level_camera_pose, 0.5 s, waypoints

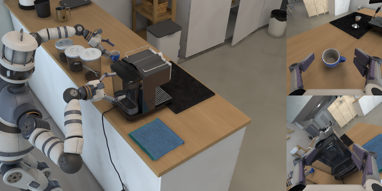R -107 960 1211, 78 23 58, 33 64 -69, 100. L -185 1142 1793, 83 56 -9, -11 1 -99, 109. Camera 1223, 1 64 77, 100 -1 0
R473740553578523558533564431100 L454785698583556491489501401109

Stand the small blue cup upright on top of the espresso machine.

L458793698583556491489501401097
